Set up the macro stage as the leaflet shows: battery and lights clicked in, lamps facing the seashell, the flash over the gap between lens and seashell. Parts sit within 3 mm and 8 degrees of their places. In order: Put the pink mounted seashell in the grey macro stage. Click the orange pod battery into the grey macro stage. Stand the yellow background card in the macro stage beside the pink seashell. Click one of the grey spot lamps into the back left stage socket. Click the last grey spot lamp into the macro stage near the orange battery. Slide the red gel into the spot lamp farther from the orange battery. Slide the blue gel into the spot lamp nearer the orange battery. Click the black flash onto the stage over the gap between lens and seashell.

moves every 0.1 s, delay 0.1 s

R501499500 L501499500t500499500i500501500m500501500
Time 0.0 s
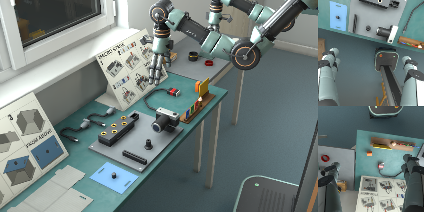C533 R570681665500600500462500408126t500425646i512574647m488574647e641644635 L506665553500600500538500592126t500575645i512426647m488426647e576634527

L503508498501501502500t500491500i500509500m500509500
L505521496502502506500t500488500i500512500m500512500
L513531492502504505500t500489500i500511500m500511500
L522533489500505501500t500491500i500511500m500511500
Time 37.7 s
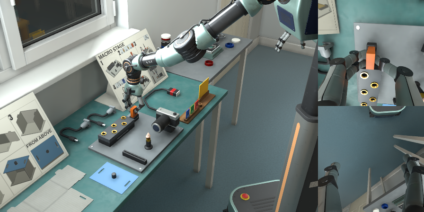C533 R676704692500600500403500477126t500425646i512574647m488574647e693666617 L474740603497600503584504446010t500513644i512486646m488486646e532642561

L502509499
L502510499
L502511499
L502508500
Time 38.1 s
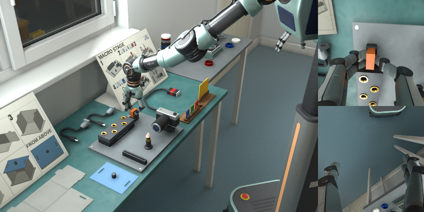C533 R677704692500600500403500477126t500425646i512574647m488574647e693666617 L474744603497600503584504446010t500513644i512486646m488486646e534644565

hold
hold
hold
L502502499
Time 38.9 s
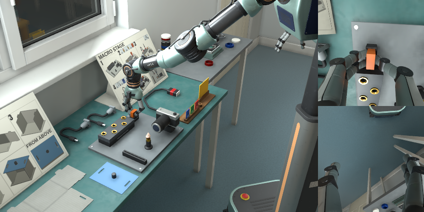C533 R676704692500600500403500477126t500425646i512574647m488574647e693666618 L474744603497600502584504446010t500513644i512487646m488487646e534644565

hold
Lt500482492i500516493m500515494
Lt500494498i500506498m500505498
Lt500501500i500499500m500499500
Lt500502500i500498500m500498500
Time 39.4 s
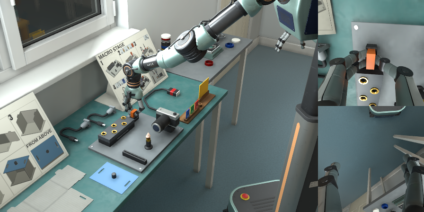C533 R676704692500600500403500477126t500425646i512574647m488574647e693666617 L474744603497600502584504446011t500514645i512486646m488486646e534644565

Lt500503500i500497500m500497500
Lt500504500i500497500m500496500
L501498499t500511500i500489500m500489500
Li500490500
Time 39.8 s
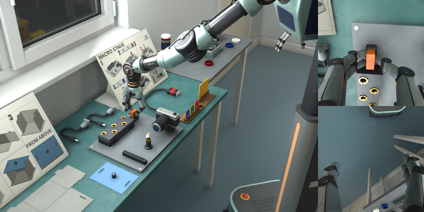C533 R676704692500600500403500477126t500425646i512574647m488574647e693666617 L474744603497600503584504446017t500517645i512483646m488483646e534644565

Lt500508500m500493500
Lm500497500
L501497499
L501487499
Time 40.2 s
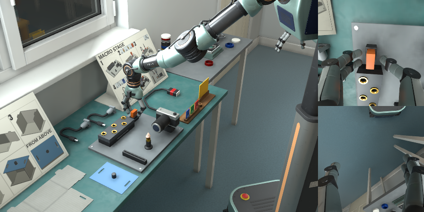C533 R676704692500600500403500477126t500425646i512574647m488574647e693666617 L474744603497600503584504446037t500527645i512474647m488474646e534644565

L502478500
L510476506500501499500
L519478514499501498500
L531482522498502497500
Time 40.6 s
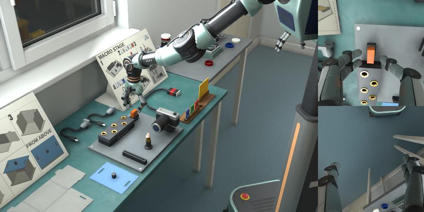C533 R676704692500600500403500477126t500425646i512574647m488574647e693666617 L476737604497600502584504445037t500528645i512473647m488473646e532641558

L539487527498502497500
L544489530498502497500
L546490528497502498500
L546492527
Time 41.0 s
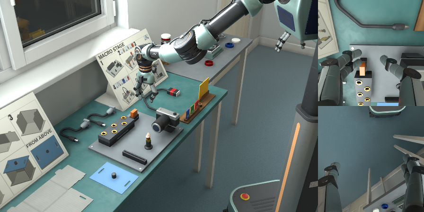C533 R676704692500600500403500477126t500425646i512574647m488574647e693666617 L491731615501600499582499443037t500528645i512473647m488473646e533642555

L547493527498501500500
L547493527498501500500
L546493526
L545493526499500501500
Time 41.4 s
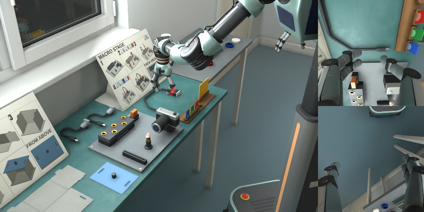C533 R676704692500600500403500477126t500425646i512574647m488574647e693666617 L511728627501600496581497441037t500528645i512473647m488473646e540650558

L547492527499499501500
L547491527500499501500
L545491526500499501500
L546492525501498501500
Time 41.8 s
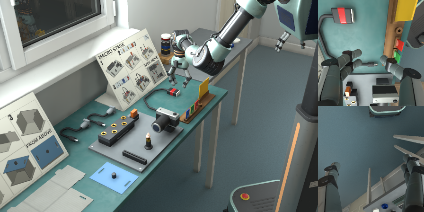C533 R676704692500600500403500477126t500425646i512574647m488574647e693666617 L531725639500600495581497442037t500528645i512473647m488473646e552660565

L547493526502498501500
L547496525502498500500
L546499525502498500500
L539502521502499500500
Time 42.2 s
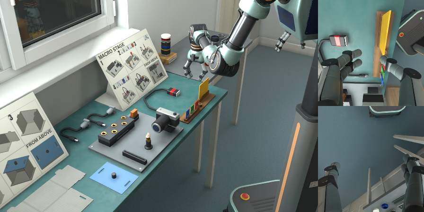C533 R676704692500600500403500477126t500425646i512574647m488574647e693666617 L553723651499600497583499445037t500528645i512473647m488473646e574668576

L532503517502499499500
L518502509
L506500503
hold
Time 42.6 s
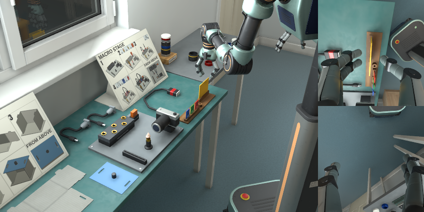C533 R677704692500600500403500477126t500425646i512574647m488574647e693666617 L564724658499600499584500446037t500528645i512473647m488473646e583669580

L500499499
hold
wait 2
L500500498501500500500
hold
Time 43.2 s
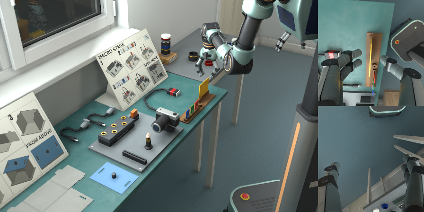C533 R676704692500600500403500477126t500425646i512574647m488574647e693666617 L564724658500600499584500446037t500528645i512473647m488473646e583669580

hold
hold
L500512499t500496500i500504500m500504500
L500526499t500494499i500505499m500505499
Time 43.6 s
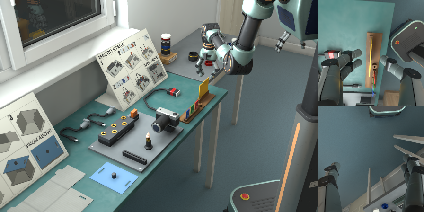C533 R676704692500600500403500477126t500425646i512574647m488574647e693666617 L564724657500600500584500446037t500528645i512473647m488473646e583670580

L500529499500501500500t500498500i500503500m500503500
L500525499t500493498i500506499m500505499
L500521499500500500500t500486495i500511497m500511497
L501520499t500498500i500502500m500502500
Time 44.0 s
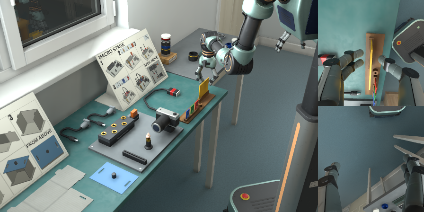C533 R676704692500600500403500477126t500425646i512574647m488574647e693666617 L564735657500600500584500445029t500523645i512477646m488477646e583670580

L501518500t500505502i500497501m500497501
L501517499
L500510499i500496501
hold
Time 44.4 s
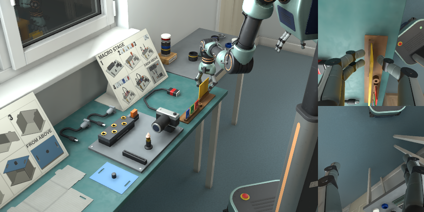C533 R676704692500600500403500477126t500425646i512574647m488574647e693666617 L564744657500600499584500445026t500522645i512479646m488479646e584669582

hold
hold
Lt500495500i500505500m500504500
hold
Lm500504500
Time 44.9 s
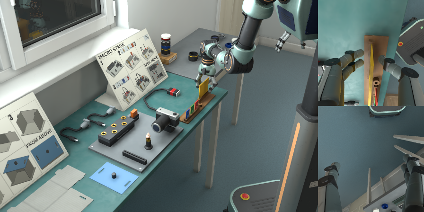C533 R676704692500600500403500477126t500425646i512574647m488574647e693666617 L564745657500600500584500445028t500523645i512478646m488478646e584669582

Lt500495500i500505500m500504500
Lt500495500i500505500m500504500
Lm500504500
Lt500495500i500505500m500504500
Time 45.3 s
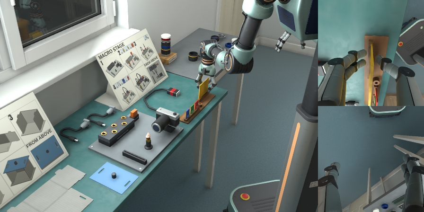C533 R676704692500600500403500477126t500425646i512574647m488574647e693666617 L564745657500600500584500445016t500516645i512484647m488483646e584669582

Lt500495500i500505500m500504500
Li500505500m500504500
Lt500495500i500505500m500505500
Lt500495500i500505500m500505500
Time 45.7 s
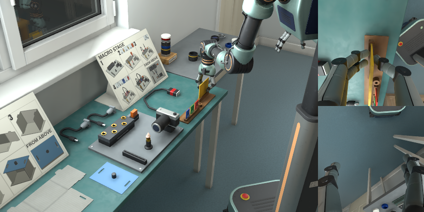C533 R676704692500600500403500477126t500425646i512574647m488574647e693666617 L564745657500600500584500445005t500511645i512490647m488487646e584669582

Li500505500m500505500
L500495499t500501500i500500499m500505500
L500488499t500495498i500505498m500503499
L501482499t500485492i500512494m500510495
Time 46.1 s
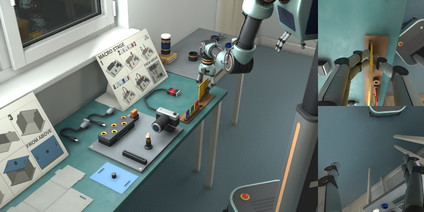C533 R676704692500600500403500477126t500425646i512574647m488574647e693666617 L564744657500600500584500445000t500509646i512492647m488491647e584669582

L501481499t500475486i500518491m500516491
L501485499t500474484i500520490m500518490
Li500520490
Lt500476485
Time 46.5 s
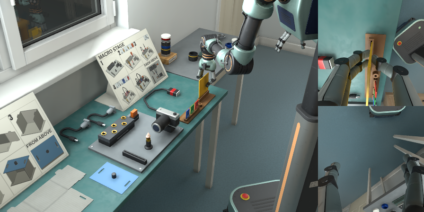C533 R676704692500600500403500477126t500425646i512574647m488574647e693666617 L564737657500600500584500445000t500507645i512493646m488493646e583670580

hold
hold
L500483493497498501500
L500468486494496501500
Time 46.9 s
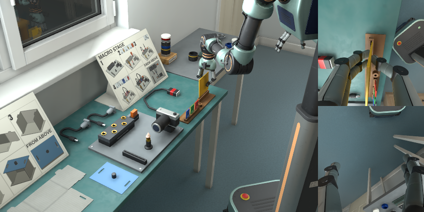C533 R676704692500600500403500477126t500425646i512574647m488574647e693666617 L564737657500600499584500446000t500507645i512493646m488493646e583670581

L500465484493496502500
L500471485493497502500
L501483491495498501500
L500494497498499500500
